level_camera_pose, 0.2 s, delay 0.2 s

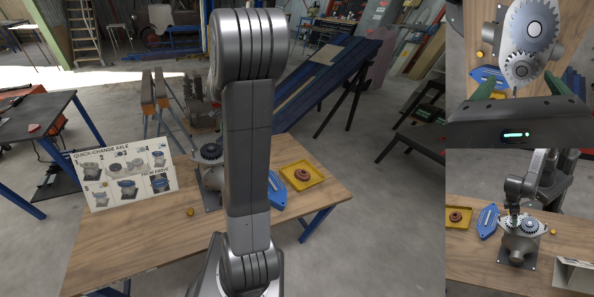R 35 473 602, 0 100 0, -62 0 79, 99. Camera 793, 0 67 75, 100 0 0
R509618400500600500438500579099

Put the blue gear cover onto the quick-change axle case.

R528605392500600500418500557042
